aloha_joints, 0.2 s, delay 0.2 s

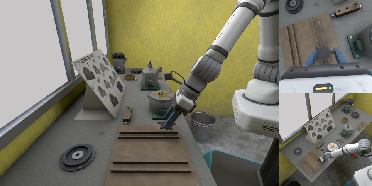R joints -57 31 107 -43 22 -100, 436 476 58, 44 20 -87, 27 -96 -9, 57. Torso joints 435. Base. Camera 321 922 369, 42 -81 -40, -89 -45 -1
[-0.998, 0.537, 1.873, -0.751, 0.392, -1.738, 0.52, 0.435, 0.000, 0.000, 0.000]

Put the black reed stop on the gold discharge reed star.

[-0.948, 0.480, 1.845, -0.539, 0.512, -1.231, 0.48, 0.435, 0.000, 0.000, 0.000]
